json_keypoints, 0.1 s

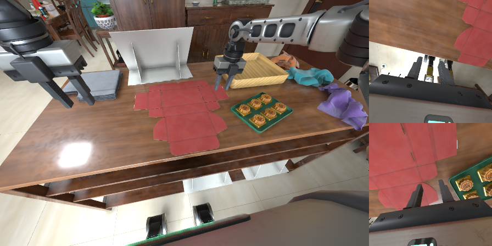R 555 -277 116, -1 8 -100, -2 -100 -8, 40. L 397 192 243, 0 0 -100, 0 -100 0, 40. Base. Head -12 50. Camera 115 -15 440, 63 -13 -77, -20 -98 0
{"right": {"points": [555.1, -286.6, 235.3, 555.3, -246.8, 118.2, 553.8, -306.7, 113.3]}, "left": {"points": [397.2, 191.9, 362.6, 397.3, 161.6, 242.6, 397.2, 222.1, 242.5]}, "base": [0.0, 0.0, 0.000], "head": [-0.202, 0.878]}

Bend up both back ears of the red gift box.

{"right": {"points": [559.0, -291.9, 184.2, 559.7, -251.7, 67.2, 558.1, -311.6, 62.1]}, "left": {"points": [397.4, 191.9, 362.6, 397.4, 161.6, 242.7, 397.3, 222.0, 242.6]}, "base": [-0.1, 0.0, 0.000], "head": [-0.200, 0.878]}
